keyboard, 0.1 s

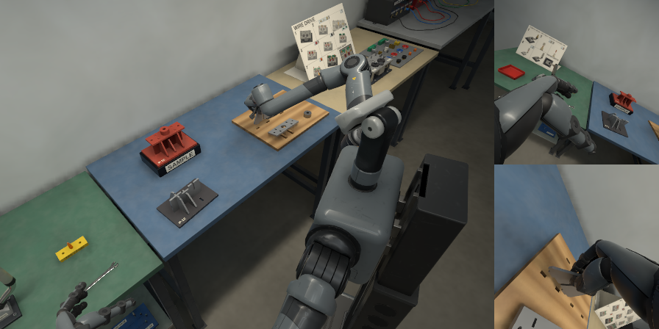R 16 863 1212, 36 87 34, -69 0 72, 0, tips 17 38 123, 24 54 124, 6 54 124, -14 43 57. L -323 647 272, 27 51 82, 96 -9 -26, 96, tips 17 13 122, 29 -106 123, 6 -107 125, -18 -107 121. Base. Camera 954, -3 70 71, 100 4 0

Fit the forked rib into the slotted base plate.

R> a1 r5
